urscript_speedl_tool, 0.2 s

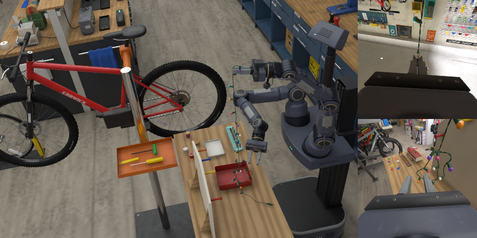R 203 1513 1409, -31 35 -89, -95 -4 31, 32. L 126 901 1377, -99 -10 3, -3 0 -100, 2. Camera 1796, -8 63 77, 99 13 0

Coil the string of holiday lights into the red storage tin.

speedl(in_tool([-0.002, -0.001, 0.045, -0.01, 0.00, 1.86]), a=5) # right
rq_move(191) # right
speedl(in_tool([0.000, 0.000, 0.000, 0.00, 0.00, 0.00]), a=5) # left
rq_move(255) # left
